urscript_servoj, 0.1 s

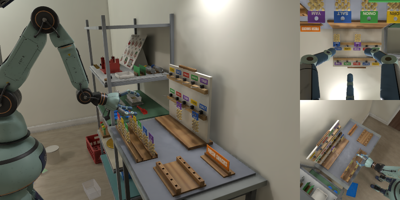R joints 3 24 139 -3 -56 -60, 545 -24 245, 93 -2 -38, 20 87 46, 89, tips 0 -49 147, 42 25 147, -51 30 147. Torso joints 312. Base. Camera 224 -1073 636, 35 88 -31, 93 -38 -4
servoj([0.0597, 0.4214, 2.4230, -0.0460, -0.9752, -1.0391])
rq_move(96)
set_thumb([0.000, -0.049, 0.147])
set_index([0.042, 0.025, 0.147])
set_middle([-0.051, 0.030, 0.147])
set_torso([0.312])
set_base([0.000, 0.000, 0.0000])

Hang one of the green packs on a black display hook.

servoj([-0.0297, 0.5492, 2.4491, 0.0494, -1.1296, -1.0603])
rq_move(95)
